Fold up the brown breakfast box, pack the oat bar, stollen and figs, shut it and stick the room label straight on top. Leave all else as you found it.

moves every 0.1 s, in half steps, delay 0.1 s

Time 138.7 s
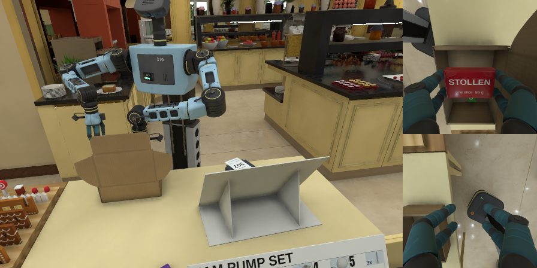C526 R373628511500600500486500599047t518468631i519532631m481531631r481469631e327562572 L436640472500600500513500401079t518547631i519452632m481452632r481548632e512574475

hold
hold
L503530500e494506502
L503564500e487518506
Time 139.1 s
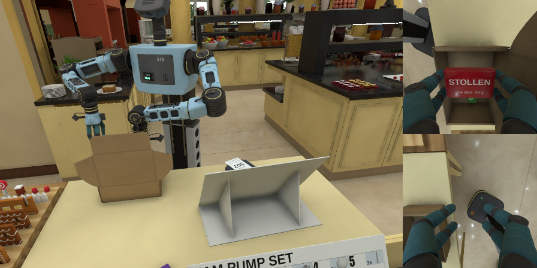C526 R373628511500600500486500599047t518468631i519532631m481531631r481469631e327562572 L436640472499600500513500401079t518547631i519452632m481452632r481548632e512574475

L504596499
L504606499
L504598499
L506580501
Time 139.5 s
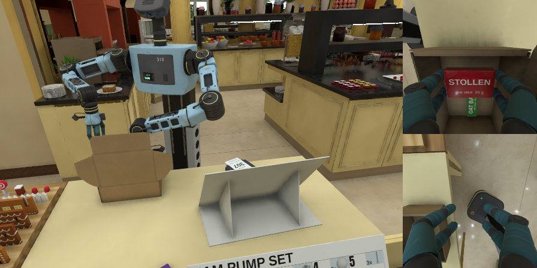C526 R373628511500600500486500599047t518468631i519532631m481531631r481469631e327562572 L436656472500600500513500401079t518547631i519452632m481452632r481548632e510578477

L504562502
L504546502
L503530500
L501514502
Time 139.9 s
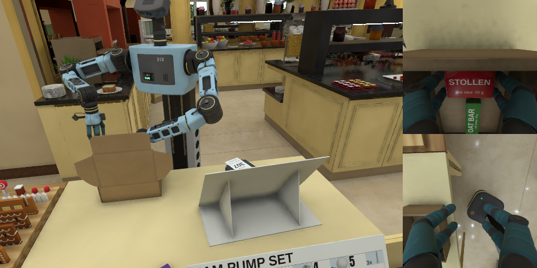C526 R373628511500600500486500599047t518468631i519532631m481531631r481469631e327562572 L437666472500600500513500401079t518547631i519452632m481452632r481548632e508583479

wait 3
Lt500494500i500510500m500510500r500490500
Lt500501500i500501500m500501500r500501500
Lt500502500i500498500m500498500r500502500
Lt500504500i500496500m500496500r500504500
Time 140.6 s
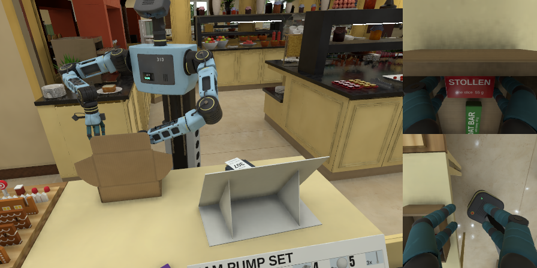C526 R373628511500600500486500599047t518468631i519532631m481531631r481469631e327562572 L437668472500600500513500401082t518549631i519451631m481451631r481549631e508584480

Lt500508500i500492500m500492500r500507500
Lr500507500
Li500496500
hold
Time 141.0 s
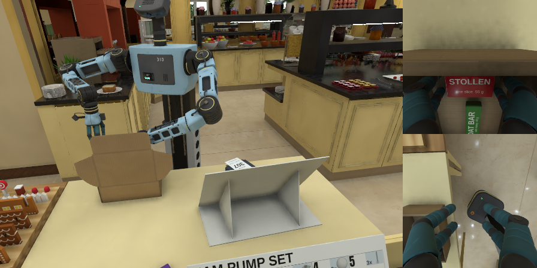C526 R373628511500600500486500599047t518468631i519532631m481531631r481469631e327562572 L437667472500600500513500401096t518556631i519444632m481444632r481556632e508584480

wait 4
L503484500
L503456500
L501422502
L502392503
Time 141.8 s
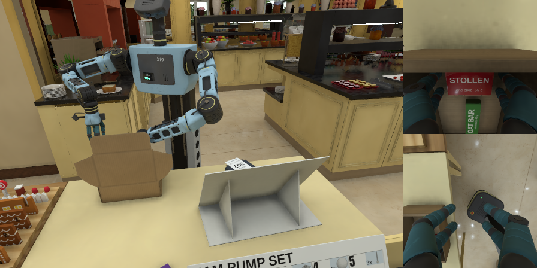C526 R373628511500600500486500599047t518468631i519532631m481531631r481469631e327562572 L437665472499600500513500401098t518557631i519443632m481443631r481557632e509583479

L509384506500494497500
L525396512500482497500
L538422520502470499500
L549450525502462499500e549478500
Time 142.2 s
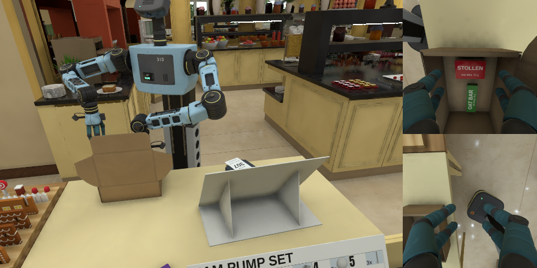C526 R373628511500600500486500599047t518468631i519532631m481531631r481469631e327562572 L438647472500600499517499401098t518557631i519443632m481443631r481557632e513576476

L555470523502456499500
L557482519502454499500
L556484514502452499500
L556484507502454499500
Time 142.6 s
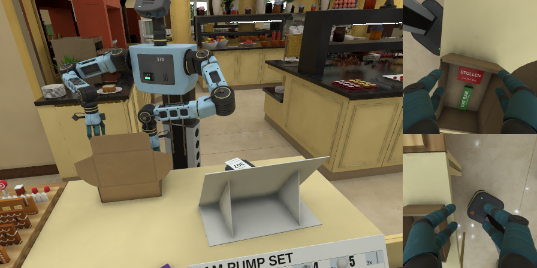C526 R373628511500600500486500599047t518468631i519532631m481531631r481469631e327562572 L446640476500600499540500408098t518557631i519443632m481443631r481557632e522573477

L557484502500454500500
L558484496500454500500
L558482492500454500500
L558482489502454499500
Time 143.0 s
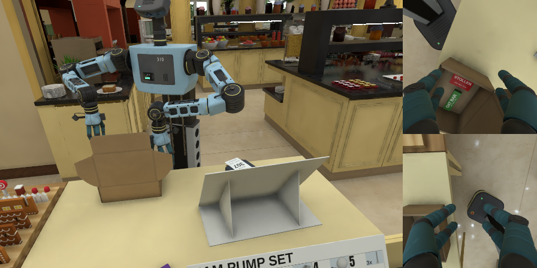C526 R373628511500600500486500599047t518468631i519532631m481531631r481469631e327562572 L456638476499600499563500423098t518557631i519443632m481443631r481557632e532572480

L557482487502454499500
L557482484502452499500
L556482483500452500500
L556482483500454500500
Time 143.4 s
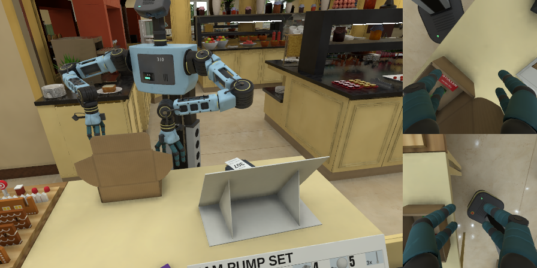C526 R373628511500600500486500599047t518468631i519532631m481531631r481469631e327562572 L466635474500600500582500443098t518557631i519443632m481443631r481557632e541568484

L556482483500454500500
L556480483500454500500
L556480483499454498500
L556480486502454499500
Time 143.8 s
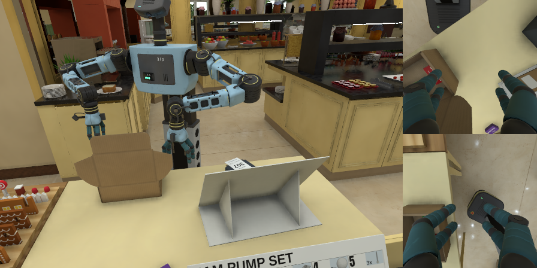C526 R373628511500600500486500599047t518468631i519532631m481531631r481469631e327562572 L475632471499600500595501468098t518557631i519443632m481443631r481557632e549564489

L557482484502454499500
L556482483500454500500
L555482481499454498500
L553482482499454498500
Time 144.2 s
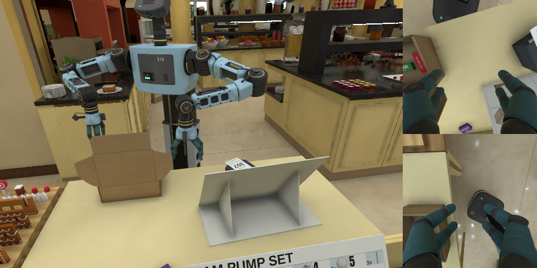C526 R373628511500600500486500599047t518468631i519532631m481531631r481469631e327562572 L485628468500600500600500495098t518557631i519443632m481443631r481557632e555560494

L550484480500452500500
L546488478500452500500
L539492475500454500500
L531496471500454500500
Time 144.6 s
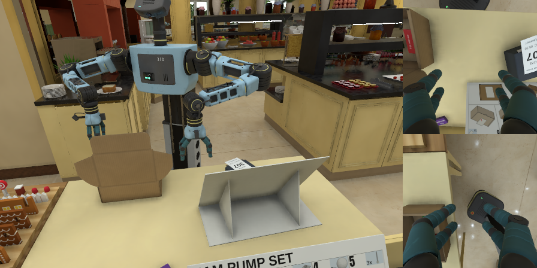C526 R373628511500600500486500599047t518468631i519532631m481531631r481469631e327562571 L493626464500600500597500522098t518557631i519443632m481443631r481557632e560556499

L522500465500454500500
L514506461500454500500
L505512458500454500500
L497516453499454498500
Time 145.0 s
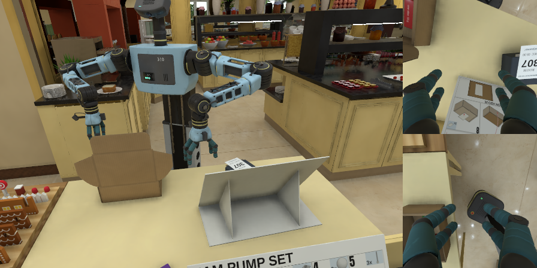C526 R373628511500600500486500599047t518468631i519532631m481531631r481469631e327562571 L498626458500600500588500548098t518557631i519443632m481443631r481557632e560555500

L490520451499454498500
L486522449499454498500
L487518458498462501500
L493510476498476501500e483506483
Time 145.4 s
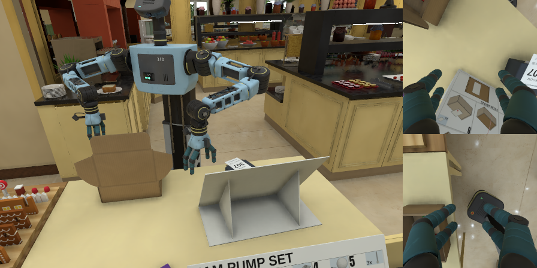C526 R373628511500600500486500599047t518468631i519532631m481531631r481469631e327562571 L497629449500600501571499570098t518557631i519443632m481443631r481557632e556559495

hold
L500500500
hold
hold
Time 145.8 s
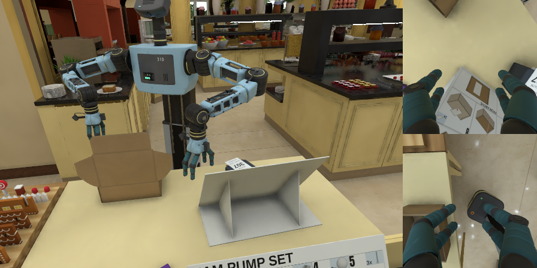C526 R373628511500600500486500599047t518468631i519532631m481531631r481469631e327562572 L496631446500600500563500577098t518557631i519443632m481443631r481557632e554559493

hold
hold
L500498503
hold
L500498503
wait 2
B503500498
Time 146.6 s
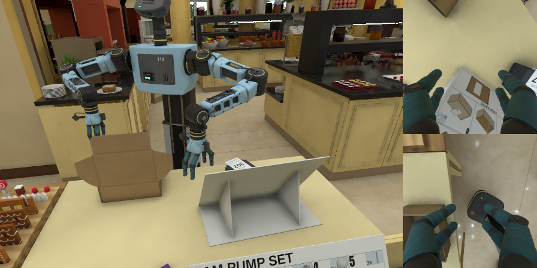C526 R373628511500600500486500599047t518468631i519532631m481531631r481469631e327562572 L496631446500600500564500577098t518557631i519443632m481443631r481557632e554559493

L500498503 B510500493
B520500485
B531500477
B540500470
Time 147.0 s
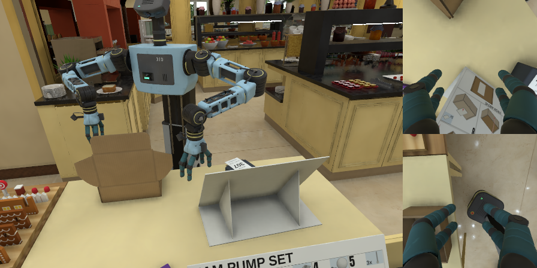C526 R370627510500600500488500599047t518468631i519532631m481531631r481469631e326562570 L492630442499600500565501576098t518557631i519443632m481443631r481557632e551560487

B546499465
B550499462
B552499461
B551499461
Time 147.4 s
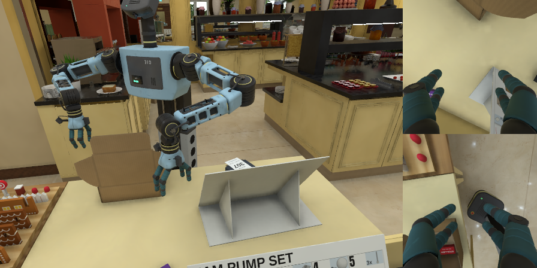C526 R356628500500600500498500600047t518468631i519532631m481531631r481469631e319562566 L470631420500600500573500569098t518557631i519443632m481443631r481557632e534560460

B548499464
B542499468
B534500474
B525500481
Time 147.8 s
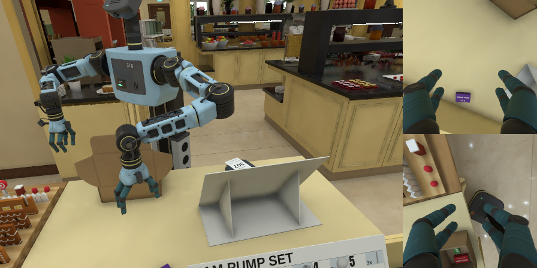C526 R340628492500600500509500600047t518468631i519532631m481531631r481469631e310562562 L444631401500600500580500560098t518557631i519443632m481443631r481557632e513559433

B514500490
hold
hold
hold
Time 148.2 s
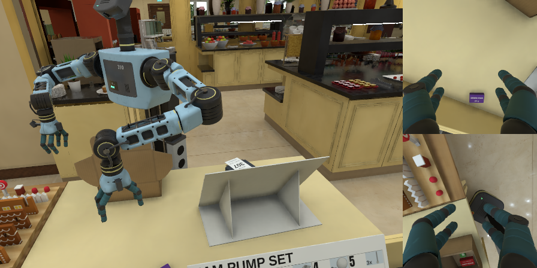C526 R334628490500600500513500599047t518468631i519532631m481531631r481469631e307562561 L435631395500600500582500557098t518557631i519443632m481443631r481557632e505559425

hold
hold
hold
hold
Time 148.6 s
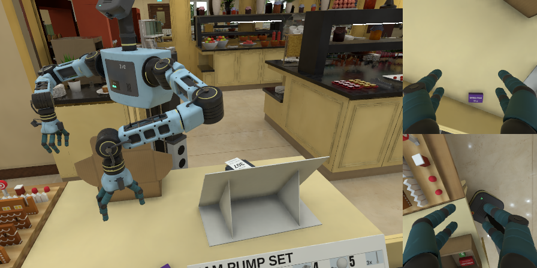C526 R335628490500600500513500599047t518468631i519532631m481531631r481469631e307562561 L436631395500600500582500558098t518557631i519443632m481443631r481557632e505560425

hold
L522508482t500496500i500503500m500504500r500497500
L542520459r500496500
L562532435i500503500
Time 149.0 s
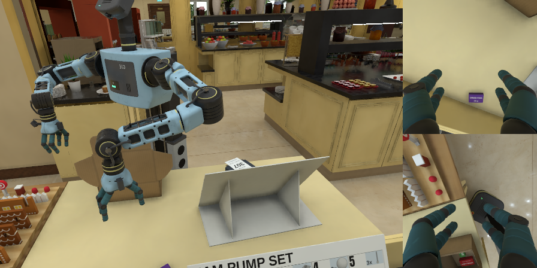C526 R335628490500600500513500599047t518468631i519532631m481531631r481469631e307562561 L437631395500600500582500558096t518556631i519444632m481444631r481557632e505559425

L574536424t500497501i500505501m500505501r500496501
L579538418t500499500i500501500m500501500r500499500
L581538417t500496501i500506501m500506501r500494501
L581538417t500491501i500513501m500513501r500487501
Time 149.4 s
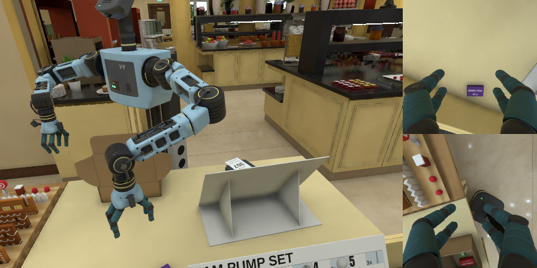C526 R335628490500600500513500599047t518468631i519532631m481531631r481469631e307562561 L448637382500600501582500558088t518552632i519448632m481448632r481552632e507560426

L579538418t500502499i500498499m500498499r500502499
L570534429t500504499r500505499
L559526442
L536516465i500497499
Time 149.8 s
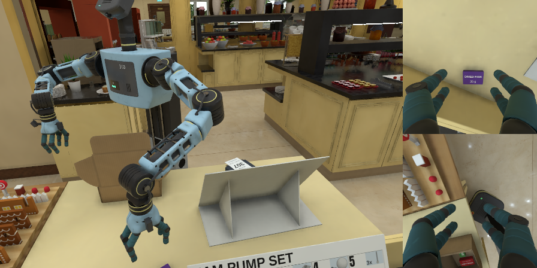C526 R335628490500600500513500599047t518468631i519532631m481531631r481469631e307562561 L461644368499600501582500558084t518551632i519450632m481451632r481550632e505562425

L519506482
hold
hold
L500498503
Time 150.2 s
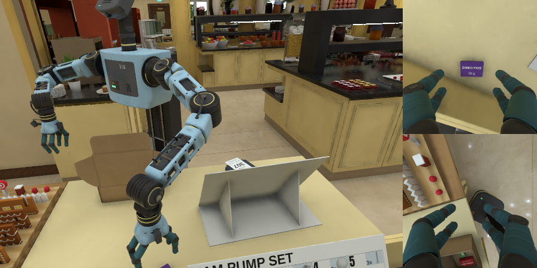C526 R335628490500600500513500599047t518468631i519532631m481531631r481469631e307562561 L466646363500600501582500557089t518552631i519448631m481447631r481552632e503563425

hold
hold
L504524502
L508552501
L514576502499502498500
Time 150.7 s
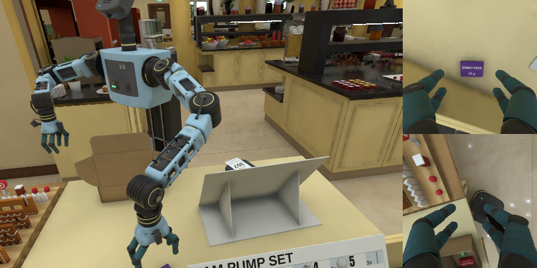C526 R335628490500600500513500599047t518468631i519532631m481531631r481469631e307562561 L466648363500600500582500558089t518552631i519448631m481447631r481552632e503564425

L514582500
L513572501
L507558503498502501500e474524494
L502548503
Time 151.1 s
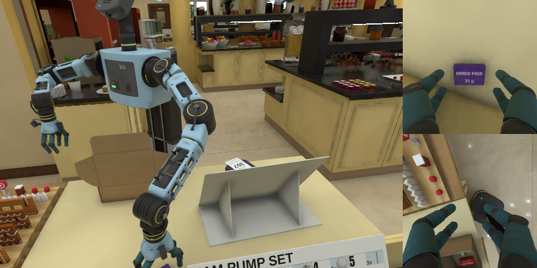C526 R335628490500600500513500599047t518468631i519532631m481531631r481469631e307562561 L469661363500600501582499557089t518552631i519448631m481447631r481553632e499570424

L500542503
L501530502
hold
hold
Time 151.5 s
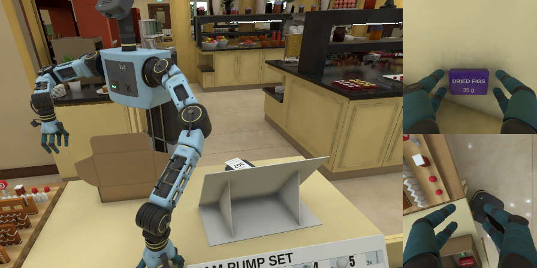C526 R335628490500600500513500599047t518468631i519532631m481531631r481469631e307562561 L469668363500600500583500556089t518552631i519448631m481447631r481553632e495573424

hold
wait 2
Lt500495500i500506500m500506500r500496500
Lt500489500i500512500m500512500r500490500
Lt500489500i500512500m500512500r500490500
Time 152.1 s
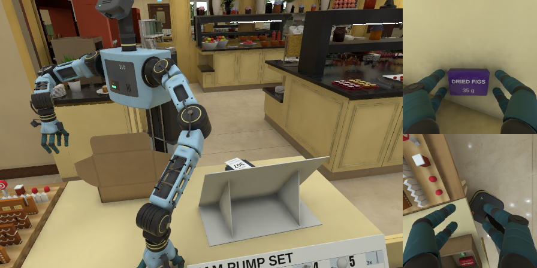C526 R335628490500600500513500599047t518468631i519532631m481531631r481469631e307562561 L469668363500600500583500556083t518550631i519450631m481450631r481551632e495573424

Lt500489500i500512500m500512500r500490500
Lt500496500i500505500m500505500r500490500
Lt500498500r500498500
Lt500493499i500512499m500511499r500492499
Lt500487499i500520498m500520498r500484499
Lt500486498i500522497m500522497r500481498
hold
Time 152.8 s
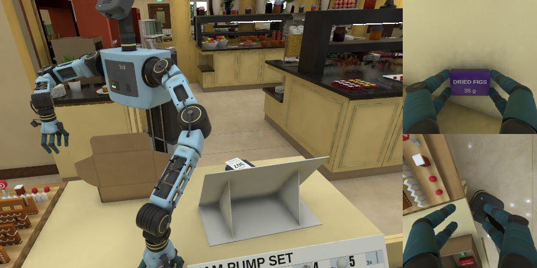C526 R335628490500600500513500599047t518468631i519532631m481531631r481469631e307562561 L469668363500600500583500556064t518541631i519460631m481460631r481541631e495573424

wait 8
L500494503
L500482503
L500466503
L498446504
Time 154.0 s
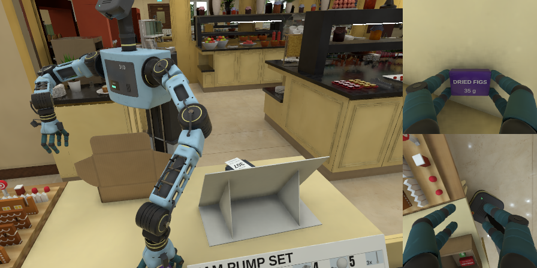C526 R335628490500600500513500599047t518468631i519532631m481531631r481469631e307562561 L469667363500600500583500556064t518541631i519460631m481460631r481541631e495573424

L493434507
L484432516
L473434524
L455432536
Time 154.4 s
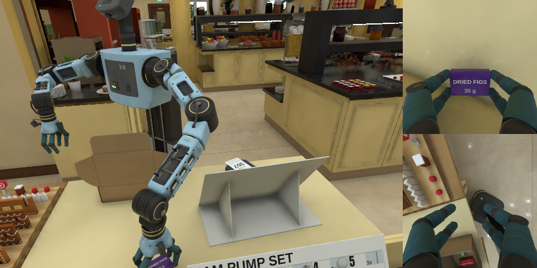C526 R335628490500600500513500599047t518468631i519532631m481531631r481469631e307562561 L467657364500600499583500556064t518541631i519460631m481460631r481541631e500568424

L441428548
L430422556
L423416561
L420414563
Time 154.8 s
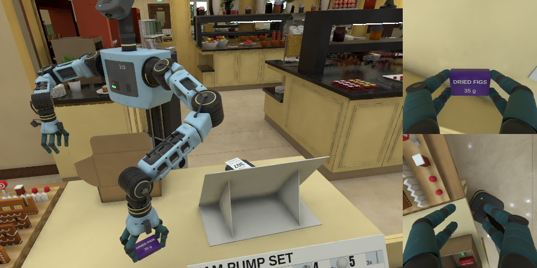C526 R335628490500600500513500599047t518468631i519532631m481531631r481469631e307562561 L457645372500600499583501556064t518541631i519460631m481460631r481541631e505563425

L419414562
L427422556
L440436547
L461458532
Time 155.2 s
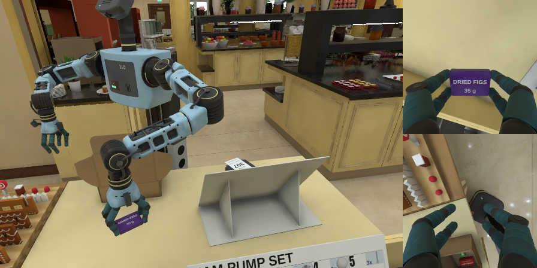C526 R335628490500600500513500599047t518468631i519532631m481531631r481469631e307562561 L444631382500600499583501556064t518541631i519460631m481460631r481541631e506560425

hold
hold
hold
hold
B498498503
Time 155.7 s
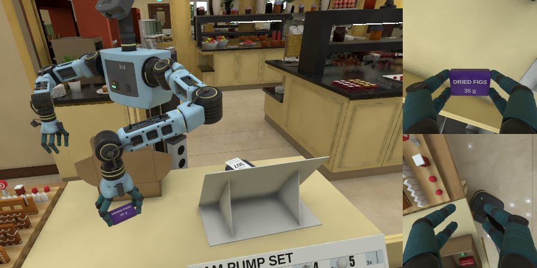C526 R335628490500600500513500599047t518468631i519532631m481531631r481469631e307562561 L440627384500600500583500556064t518541631i519460631m481460631r481541631e505559425

B491493513
B482484528
B474476542
B467469554
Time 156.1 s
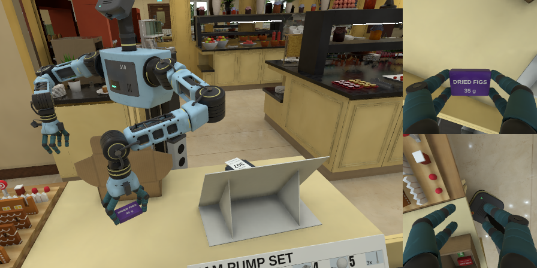C526 R336628490500600501509499600047t518468631i519532631m481531631r481469631e306562561 L446628388500600500580500560064t518540631i519460631m481460631r481541631e509559433

B461463563
B457458569
B456457573
B456457573
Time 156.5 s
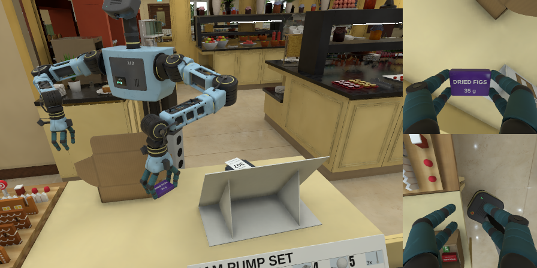C526 R342628497500600500491500600047t518468631i519532631m481531631r481469631e299562560 L468627417500600500568500573064t518541631i519460631m481460631r481541631e522559470

B457458570
B461462564
B466468556
B473475544
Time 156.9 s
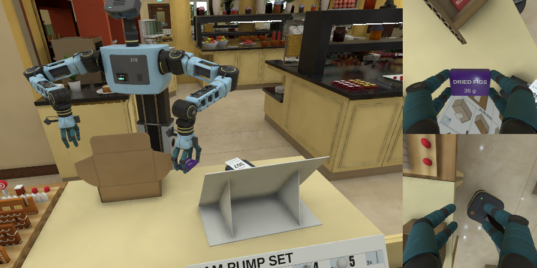C526 R346628504500600500470500595047t518468631i519532631m481531631r481469631e291562556 L486627452500600500551501586064t518541631i519460631m481460631r481541631e528559515

B481483530
B490491515
hold
hold
